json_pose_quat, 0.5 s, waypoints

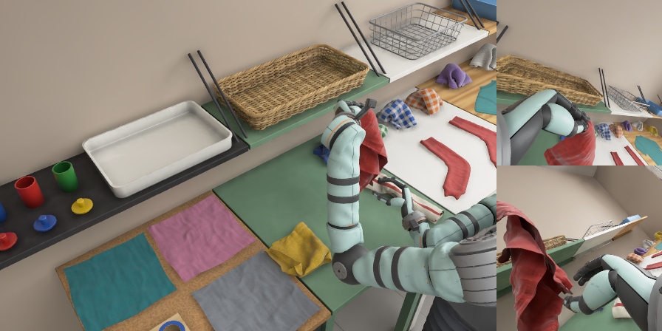R 467 -5 168, 92 40 4, 35 -86 38, 30, tips 13 18 104, 18 60 105, 4 61 105. L 520 54 429, 0 -94 -34, -100 0 0, 0, tips 12 -35 104, 19 -40 105, 4 -37 103. Base. Camera -69 796 1028, 64 -42 -65, -58 -81 -4
{"right": {"position": [0.467, -0.005, 0.168], "rotation": [0.007, -0.638, -0.268, -0.722], "gripper": 0.030, "thumb": [0.013, 0.018, 0.104], "index": [0.018, 0.060, 0.105], "middle": [0.004, 0.061, 0.105]}, "left": {"position": [0.520, 0.054, 0.429], "rotation": [0.408, 0.577, -0.580, 0.405], "gripper": 0.000, "thumb": [0.012, -0.035, 0.104], "index": [0.019, -0.040, 0.105], "middle": [0.004, -0.037, 0.103]}, "base": [0.000, 0.000, 0.000]}

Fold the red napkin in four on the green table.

{"right": {"position": [0.483, 0.002, 0.169], "rotation": [-0.008, -0.644, -0.254, -0.721], "index": [0.018, 0.061, 0.105], "middle": [0.004, 0.060, 0.105]}, "left": {"position": [0.520, 0.053, 0.429], "rotation": [0.406, 0.578, -0.581, 0.404], "thumb": [0.015, -0.054, 0.096], "index": [0.016, -0.028, 0.099], "middle": [0.004, -0.034, 0.102]}}
